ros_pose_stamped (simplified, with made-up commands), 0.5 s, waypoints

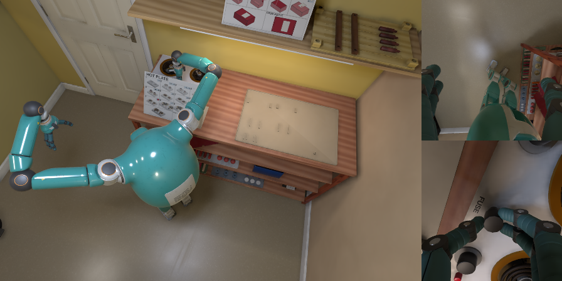R 440 -475 963, 1 -1 -100, 88 -48 1, 17, tips 0 -17 145, 12 16 146, -12 17 147. L 362 320 1188, 0 0 -100, 47 -88 0, 126, tips 0 75 145, 12 -74 147, -12 -74 147. Base. Camera -570 153 2313, 33 -32 -89, -65 -76 3
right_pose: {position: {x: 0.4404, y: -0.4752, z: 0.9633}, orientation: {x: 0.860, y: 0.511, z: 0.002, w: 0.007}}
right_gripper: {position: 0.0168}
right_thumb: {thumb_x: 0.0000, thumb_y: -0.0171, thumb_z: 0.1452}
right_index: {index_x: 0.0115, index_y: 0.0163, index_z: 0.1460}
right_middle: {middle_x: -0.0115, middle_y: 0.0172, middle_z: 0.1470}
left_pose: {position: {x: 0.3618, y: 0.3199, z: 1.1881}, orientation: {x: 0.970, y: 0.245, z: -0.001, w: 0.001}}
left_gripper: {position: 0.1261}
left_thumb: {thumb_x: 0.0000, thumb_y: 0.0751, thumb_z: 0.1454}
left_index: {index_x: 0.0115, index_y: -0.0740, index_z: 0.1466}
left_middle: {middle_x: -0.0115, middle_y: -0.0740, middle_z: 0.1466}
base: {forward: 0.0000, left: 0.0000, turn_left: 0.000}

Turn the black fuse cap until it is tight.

right_pose: {position: {x: 0.4404, y: -0.4751, z: 0.9591}, orientation: {x: 0.860, y: 0.511, z: 0.002, w: 0.006}}
right_gripper: {position: 0.0018}
right_thumb: {thumb_x: 0.0000, thumb_y: -0.0063, thumb_z: 0.1413}
right_index: {index_x: 0.0115, index_y: 0.0094, index_z: 0.1439}
right_middle: {middle_x: -0.0115, middle_y: 0.0094, middle_z: 0.1442}
left_pose: {position: {x: 0.3620, y: 0.3198, z: 1.1883}, orientation: {x: 0.970, y: 0.245, z: -0.001, w: 0.001}}
